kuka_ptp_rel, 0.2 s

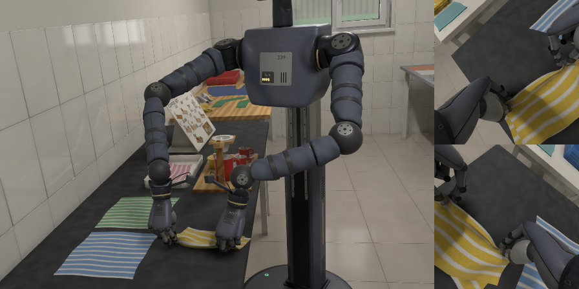R joints 72 24 -118 63 87 -34 25, 573 -152 31, -34 -4 -94, 87 36 -33, 0, tips 15 43 124, 24 53 126, 7 54 126, -10 42 59, -22 41 52. L joints 49 18 -80 73 41 -60 72, 530 20 34, -31 -22 -92, -94 -8 34, 0, tips 17 -43 122, 22 -57 125, 8 -54 124, -10 -43 56, -22 -42 51. Torso joints 844. Base. Camera 1423 658 706, -77 -55 -31, -56 83 -8

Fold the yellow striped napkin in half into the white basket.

R: GRIP(24.5)
R: SET_thumb({thumb_x -0.2, thumb_y -17.9, thumb_z 3.5})
R: SET_index({index_x 0.2, index_y 11.3, index_z 0.5})
R: SET_middle({middle_x 0.6, middle_y 12.2, middle_z 2.2})
R: SET_ring({ring_x 0.1, ring_y -0.3, ring_z 3.5})
R: SET_little({little_x 0.1, little_y -1.9, little_z 5.4})
